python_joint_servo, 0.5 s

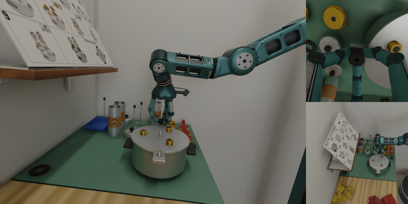R joints -2 52 42 -38 -108 -72, 605 -50 126, 0 0 -100, 40 92 0, 26, tips 0 -22 152, 19 11 152, -18 10 152. Torso joints 726. Base. Camera 632 569 341, 2 -97 -22, -100 -4 7
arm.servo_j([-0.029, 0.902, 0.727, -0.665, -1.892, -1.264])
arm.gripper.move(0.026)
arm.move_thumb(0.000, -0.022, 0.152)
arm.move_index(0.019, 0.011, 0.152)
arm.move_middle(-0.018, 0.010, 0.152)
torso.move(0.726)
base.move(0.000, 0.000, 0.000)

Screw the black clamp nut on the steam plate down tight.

arm.servo_j([-0.040, 0.829, 0.881, -0.705, -1.834, -1.470])
arm.gripper.move(0.031)
arm.move_thumb(0.000, -0.025, 0.152)
arm.move_index(0.022, 0.012, 0.152)
arm.move_middle(-0.020, 0.012, 0.152)
